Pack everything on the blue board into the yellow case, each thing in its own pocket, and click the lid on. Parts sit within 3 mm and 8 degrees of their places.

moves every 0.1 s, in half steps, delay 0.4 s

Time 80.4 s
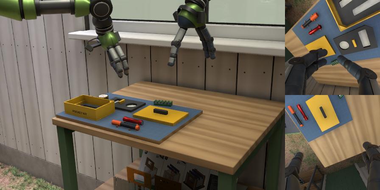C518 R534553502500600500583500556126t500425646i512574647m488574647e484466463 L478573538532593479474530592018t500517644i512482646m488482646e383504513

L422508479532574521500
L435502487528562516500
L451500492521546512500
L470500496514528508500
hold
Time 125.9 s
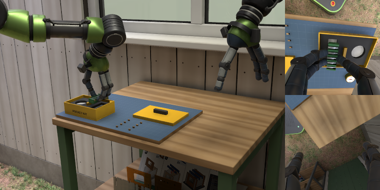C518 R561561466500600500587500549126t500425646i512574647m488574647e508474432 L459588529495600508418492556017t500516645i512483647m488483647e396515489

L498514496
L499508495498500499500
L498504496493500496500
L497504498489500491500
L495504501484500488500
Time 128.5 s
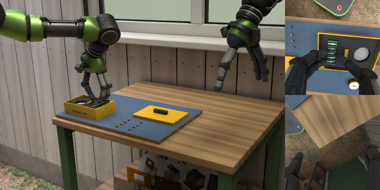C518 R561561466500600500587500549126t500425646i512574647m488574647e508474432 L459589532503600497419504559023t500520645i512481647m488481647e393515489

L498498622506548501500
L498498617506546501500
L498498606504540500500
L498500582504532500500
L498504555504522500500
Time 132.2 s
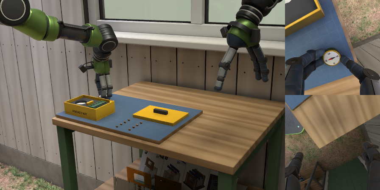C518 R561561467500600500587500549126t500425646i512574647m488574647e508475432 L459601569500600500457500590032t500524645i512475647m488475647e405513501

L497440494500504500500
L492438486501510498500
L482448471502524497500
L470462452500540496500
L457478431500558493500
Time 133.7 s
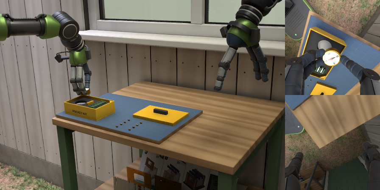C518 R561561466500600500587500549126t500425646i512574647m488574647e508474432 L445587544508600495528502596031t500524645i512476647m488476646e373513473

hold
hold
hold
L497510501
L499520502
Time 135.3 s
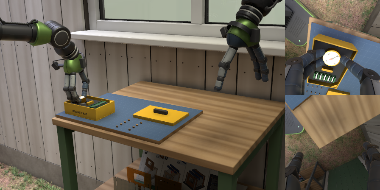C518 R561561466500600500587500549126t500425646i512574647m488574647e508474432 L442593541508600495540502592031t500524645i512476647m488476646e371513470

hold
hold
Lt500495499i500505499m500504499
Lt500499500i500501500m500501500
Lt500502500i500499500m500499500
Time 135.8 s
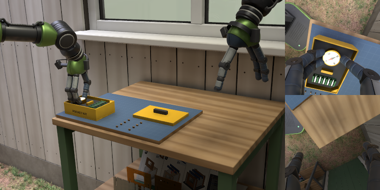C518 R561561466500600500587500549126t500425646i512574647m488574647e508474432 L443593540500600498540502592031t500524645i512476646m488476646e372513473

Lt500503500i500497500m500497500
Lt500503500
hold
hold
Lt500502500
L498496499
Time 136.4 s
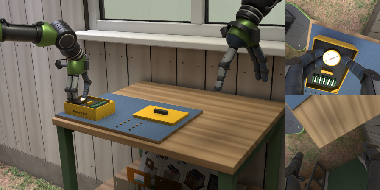C518 R561561466500600500587500549126t500425646i512574647m488574647e508474432 L443593540500600498540502592036t500526645i512473647m488473647e372513473

L498490499502500501500
L498478499503500499500
L498464499
L498460499503500499500
L498464499503500499500
L499474497
hold
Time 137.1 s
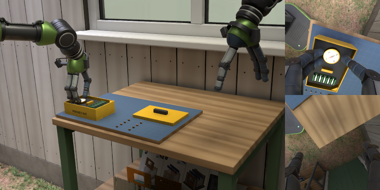C518 R561561466500600500587500549126t500425646i512574647m488574647e508474432 L443591541500600499540501592039t500529645i512472647m488472647e371513472

hold
hold
hold
L512498495500502500500t500497500i500505500m500504500
L529498489t500496500m500505500
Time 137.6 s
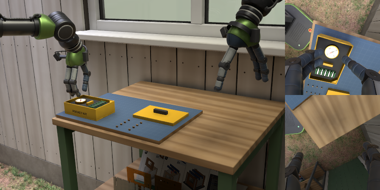C518 R561561466500600500587500549126t500425646i512574647m488574647e508474432 L443586540500600500540500592039t500529645i512472647m488472647e369512472

L562498481500506500500t500496500i500506500m500505500
L593500472500508500500t500496501i500506500m500505500
L619500463500510500500t500496501m500505500
L634498458500510500500t500496500
L642498456500512500500t500496499i500504499m500503499
L645496455498512499500t500498500i500501500m500501500
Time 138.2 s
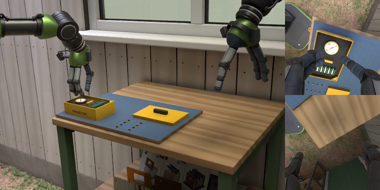C518 R561561466500600500587500549126t500425646i512574647m488574647e508474432 L447586539500600500541500591032t500525645i512477647m488476647e371513474

L643496454498512499500
L643496454499512497500i500499500
L643498454499512497500i500499500
L640498455499512497500
L626498460500510500500
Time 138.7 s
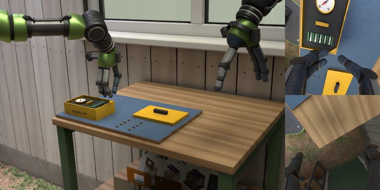C518 R561561466500600500587500549126t500425646i512574647m488574647e508474432 L476586531499600500548500588021t500520645i512482647m488481646e390515487

L605500467500508500500
L572508477500506500500
L541516485
L517514491
hold
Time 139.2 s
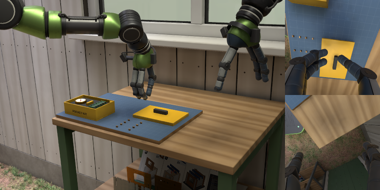C518 R561562466500600500587500549126t500425646i512574647m488574647e508475432 L504586523500600500555500584022t500520646i512481647m488481647e413512491

hold
hold
hold
hold
hold
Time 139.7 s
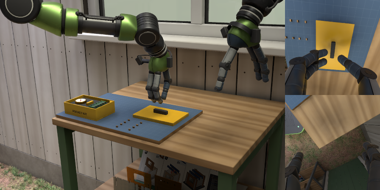C518 R561562466500600500587500549126t500425646i512574647m488574647e508475432 L511588520499600500557500582022t500520646i512481647m488481647e419510491

L497524501
L497548501
L497556501
L497546501
L497532501
L497520501
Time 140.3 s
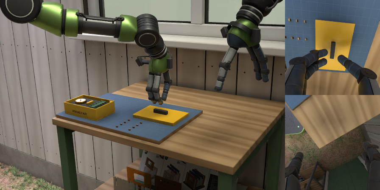C518 R561561466500600500587500549126t500425646i512574647m488574647e508475432 L512592520500600500557500582022t500520646i512481647m488481647e420510492

hold
hold
hold
hold
hold
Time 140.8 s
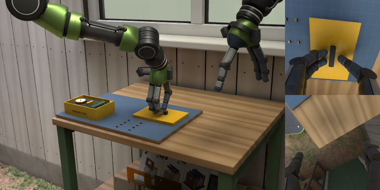C518 R561562466500600500587500549126t500425646i512574647m488574647e508475432 L512599521500600500557500582022t500520646i512481647m488481647e423509492

Lt500495500i500504500m500504500
Lt500494500i500505500m500505500
Li500505500m500505500
Lt500494500i500505500m500505500
Lt500494500i500505500m500505500
Lt500494500i500501500m500501500
Lt500498499i500502499m500502499
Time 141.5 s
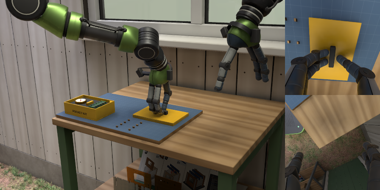C518 R561562466500600500587500549126t500425646i512574647m488574647e508475432 L512599521500600500557500582014t500516646i512485647m488485647e423509492

Lt500491496i500508497m500508497
Lt500483491i500514494m500514494
Lt500479488i500518492m500518492
Lt500480489
L498492499
L498482499
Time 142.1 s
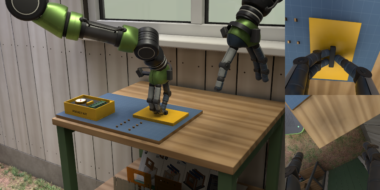C518 R561562466500600500587500549126t500425646i512574647m488574647e508475432 L512599521500600500557500582009t500512646i512487647m488487647e423509492

L498464499
L498448499
L496434500
L490432501
L468444507
L444460513499500497500
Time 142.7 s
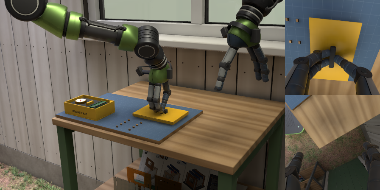C518 R561562466500600500587500549126t500425646i512574647m488574647e508475432 L511597520500600500557500582006t500511645i512488646m488488646e422509492

L407478520
L383488526
L366494530502500497500
L359498531
L357500530502500497500
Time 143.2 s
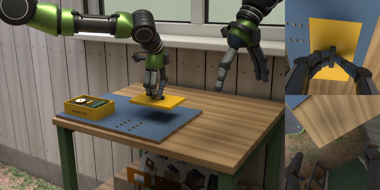C518 R561562466500600500587500549126t500425646i512574647m488574647e508475432 L508586521500600500557500582006t500511645i512488646m488488646e414512491

L356500531
L358500532502500497500
L359498531
L373498527
L392500522503500499500
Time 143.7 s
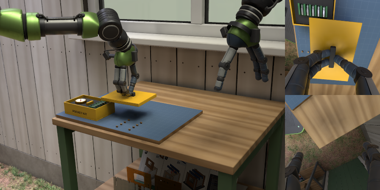C518 R561561466500600500587500549126t500425646i512574647m488574647e508474432 L480584528503600501557498582006t500511645i512488646m488488646e384515485

L424506515
L453512509
L476510505
hold
hold
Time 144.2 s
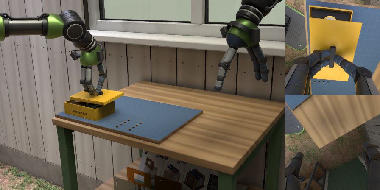C518 R561561466500600500587500549126t500425646i512574647m488574647e508474432 L456584533505600501557496582006t500511645i512488646m488488646e370513476

hold
hold
L499506497
L501512498497500501500
L503514499
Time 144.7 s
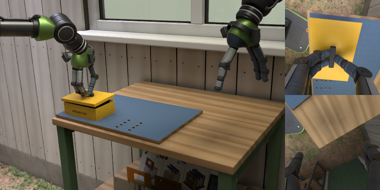C518 R561561466500600500587500549126t500425646i512574647m488574647e508474432 L450586535504600502557496582006t500511645i512488646m488488646e367512473

L504510500
L504506500499500502500
L504506500499500506500t500481491
L502506501498500508500
L500508500498500508500
L498506499
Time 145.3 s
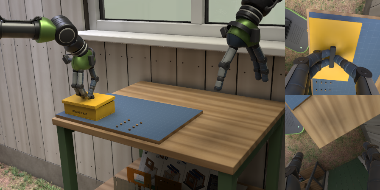C518 R561561466500600500587500549126t500425646i512574647m488574647e508474432 L451588535504600501557497582006t500511645i512488646m488488646e368512473

L498506499
hold
hold
hold
L498506499
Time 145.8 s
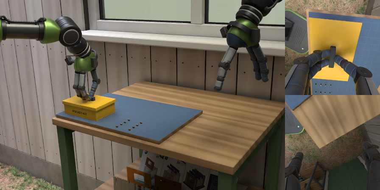C518 R561561466500600500587500549126t500425646i512574647m488574647e508474432 L451590535500600500557500582006t500511645i512488646m488488646e371513475

L498510499
L498514499
L498520499
L498522499
L497526498t500480490m500516493
hold
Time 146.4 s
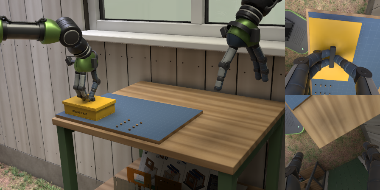C518 R561561466500600500587500549126t500425646i512574647m488574647e508474432 L451590535499600500557500582006t500511645i512488646m488488646e371513475

L498522499
L497514498
L497506498
L497500498
L497494498
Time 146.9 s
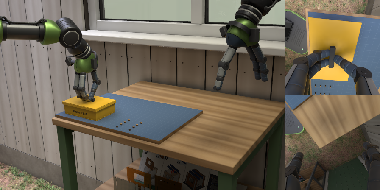C518 R560561466500600500587500549126t500425646i512574647m488574647e508473432 L451591535500600500557500582006t500510644i512487646m488487646e371513476

L497490498
L498486496
L499484497
hold
hold
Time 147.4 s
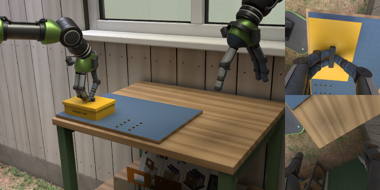C518 R561562466500600500587500549126t500425646i512574647m488574647e508474432 L451590535499600499557501582006t500511644i512487646m488487646e371513475

hold
hold
L498496499
hold
hold
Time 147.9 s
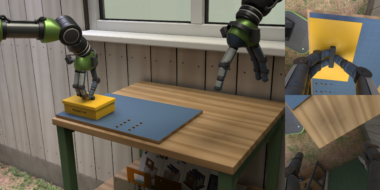C518 R561561466500600500587500549126t500425646i512574647m488574647e508474432 L451589535499600500557501582006t500511644i512487646m488487646e370513475

hold
L498500499
L498504499
L498506499
L500506500
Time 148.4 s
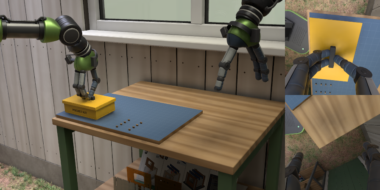C518 R561561466500600500587500549126t500425646i512574647m488574647e508474432 L451589535499600500557501582006t500511644i512487646m488487646e370513475

hold
L498502499
hold
hold
hold
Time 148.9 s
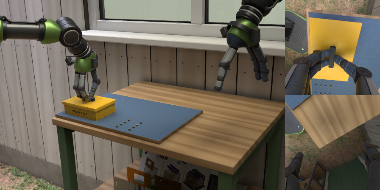C518 R561561466500600500587500549126t500425646i512574647m488574647e508474432 L451590535499600500557501582006t500511645i512488646m488487646e371513475

hold
Lt500490496i500509497m500509497
Lt500501500i500501500m500501500
Lt500502500i500499500m500499500
Lt500502500i500497500m500497500
Lt500503500i500496500m500496500
Lt500509500i500491500m500491500
Lt500515500i500486500m500488500
Lt500516500i500486500m500487500
Lt500513500i500488500m500489500
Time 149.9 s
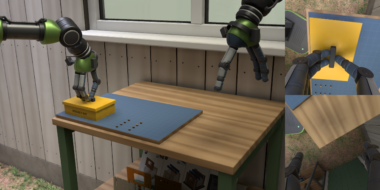C518 R561561466500600500587500549126t500425646i512574647m488574647e508474432 L451590535499600500557501582011t500513645i512486646m488486646e371513475

Lt500509500m500492500
L498498499t500500501i500501500m500501500
L498490499t500489499i500509499m500509499
L498476499t500480495i500516497m500516497
L499458497t500478493i500517496m500517496
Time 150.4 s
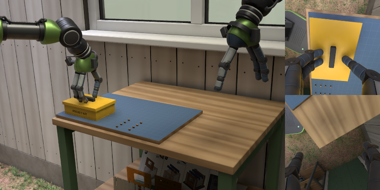C518 R561561466500600500587500549126t500425646i512574647m488574647e508474432 L451590535499600500557501582044t500532645i512470646m488471646e371513475

L491442492t500505502i500497502m500497502
L476428481i500492503m500491503
L466424475i500490503
L465426472
L471436478
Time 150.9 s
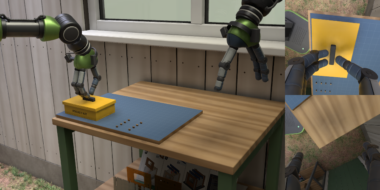C518 R561561466500600500587500549126t500425646i512574647m488574647e508474432 L451586535499600500557501582010t500512640i512485643m488485643e370513475

L482452487
L492470493
hold
hold
L498498499
